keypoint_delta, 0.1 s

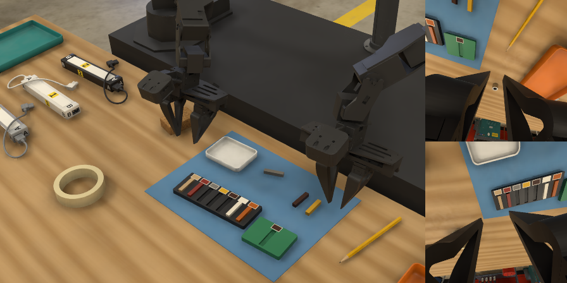R -98 677 868, -15 97 -19, 78 0 -62, 40. L 146 660 661, -20 95 -23, 78 1 -62, 20. Camera 790, -4 63 78, 100 7 0

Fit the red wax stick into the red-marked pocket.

done
